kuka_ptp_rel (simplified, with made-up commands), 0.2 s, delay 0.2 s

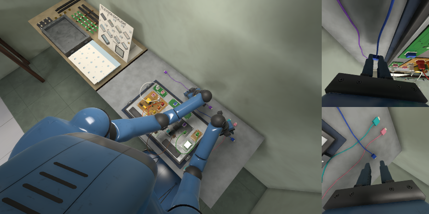R joints -17 22 94 -30 -103 127, 600 -174 108, 30 -42 -86, 78 -40 47, 28. L joints -15 39 55 -40 -99 89, 649 213 67, 6 64 -77, -98 16 6, 17. Torso joints 648. Base. Camera 153 -95 1155, 24 31 -92, 70 -71 -6

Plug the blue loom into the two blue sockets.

R: PTP_REL {A1 0.17, A2 4.17, A3 -10.31, A4 -3.10, A5 -0.52, A6 -5.38}
L: PTP_REL {A1 1.30, A2 0.15, A3 1.70, A4 4.11, A5 -1.06, A6 -5.86}
L: GRIP(0.0)
